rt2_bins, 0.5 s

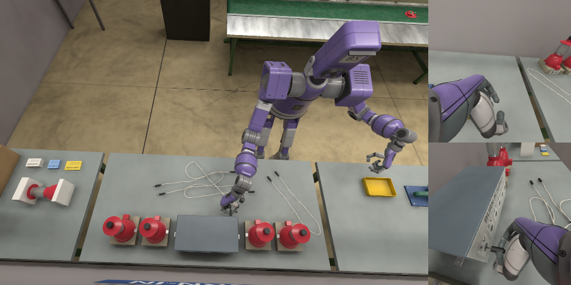R 605 -362 51, 53 29 -80, -5 -93 -37, 1, tips 18 34 106, 19 56 108, 7 45 65, -10 42 58. L 341 369 173, -8 -61 -79, -94 -21 25, 11, tips 17 -28 106, 17 -65 108, 6 -43 75, -10 -40 66. Base. Camera 832 -479 1254, -48 1 -88, -4 100 3

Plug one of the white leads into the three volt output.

0 131 128 129 128 128 128 255 128 130 127 128 126 127 128 128 127 128 129 127 128 128 128 128 128 128 225 128 128 128 128 128 128 128 128 128 128 128 128 128 128 128
